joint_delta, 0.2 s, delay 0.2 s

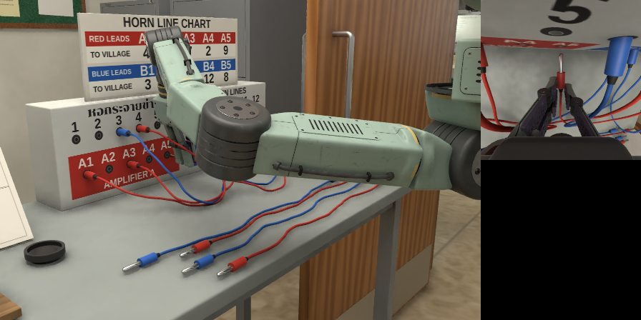R joints -56 95 71 87 -106 -96 -36, 778 54 72, 7 -27 -96, 0 -96 27, 12. Torso joints 547. Base. Camera 31 767 324, 62 -74 -25, -77 -64 -1

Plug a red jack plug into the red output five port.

R517500501467501494518488 B500500500
